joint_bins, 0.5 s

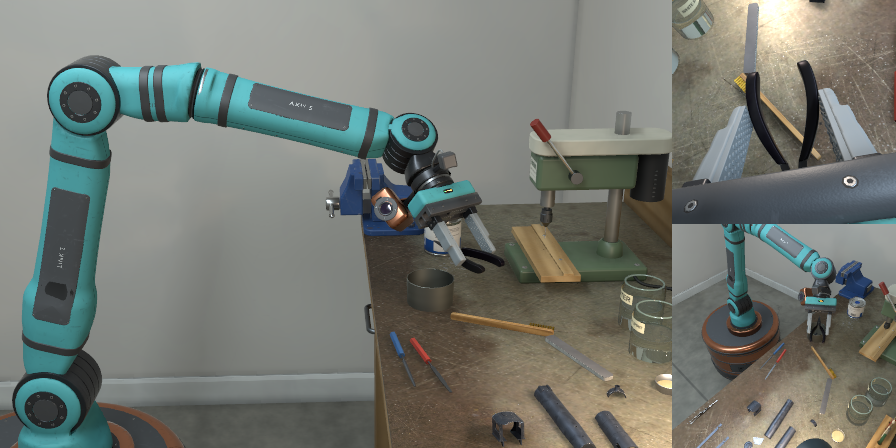R joints 3 8 96 -50 54 -102, 828 -175 983, 41 -65 -65, -84 -54 1, 55. Camera 592 -1441 1517, 1 94 -35, 100 -2 -2

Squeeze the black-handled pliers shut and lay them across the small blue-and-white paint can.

101 118 138 139 105 99 103
